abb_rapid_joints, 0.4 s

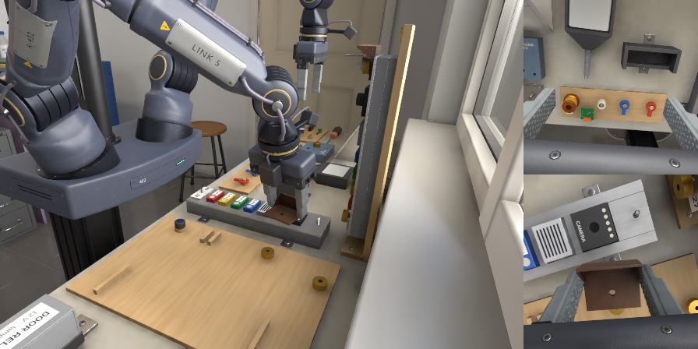R joints 3 48 19 89 -28 46 -49, 533 -74 844, 5 25 -97, 98 -22 0, 57. L joints -10 19 -8 93 -19 71 10, 461 244 1003, 0 0 -100, 0 -100 0, 110. Torso joints 473. Base. Camera 721 -601 1149, -38 83 -40, 90 43 3
T_ROB_R: MoveAbsJ [2.6,48.2,18.6,88.6,-27.7,46.0,-48.5], vmax, fine, tool0;
T_ROB_R: g_MoveTo 57.1;
T_ROB_L: MoveAbsJ [-10.1,19.0,-7.5,92.6,-18.7,70.6,9.5], vmax, fine, tool0;
T_ROB_L: g_MoveTo 110.0;
Set_torso [473.2];
Set_base [0.0,0.0,0.0];

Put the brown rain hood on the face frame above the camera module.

T_ROB_R: MoveAbsJ [-13.9,50.2,2.3,85.6,-24.5,38.0,-5.9], vmax, fine, tool0;
T_ROB_R: g_MoveTo 47.3;
